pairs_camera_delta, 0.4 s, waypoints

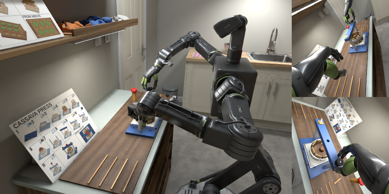R 28 -55 1309, 0 92 40, -92 16 -36, 35, tips 15 22 125, 23 72 125, 6 72 125, -10 40 66, -22 39 59. L -22 108 897, -9 78 62, 33 61 -73, 35, tips 15 -22 124, 24 -72 125, 6 -72 125, -10 -40 66, -21 -39 60. Base. Camera 699, 0 -91 -40

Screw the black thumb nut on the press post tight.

R: position x=-1 y=+0 z=+1 rotation rx=+0.0 ry=-31.4 rz=-13.7 grip=+1 thumb thumb_x=+0 thumb_y=+0 thumb_z=+0 index index_x=+1 index_y=+0 index_z=+0 middle middle_x=+0 middle_y=+0 middle_z=+1 ring ring_x=+0 ring_y=+0 ring_z=-1 little little_x=+0 little_y=+0 little_z=-1 | L: position x=+0 y=+0 z=+0 rotation rx=+0.1 ry=-0.1 rz=+0.2 grip=+1 thumb thumb_x=+0 thumb_y=-1 thumb_z=+0 index index_x=+0 index_y=-1 index_z=+0 ring ring_x=+0 ring_y=+0 ring_z=+0 little little_x=+1 little_y=+0 little_z=-1 | base forward=+0 left=+0 turn_left=+0.0
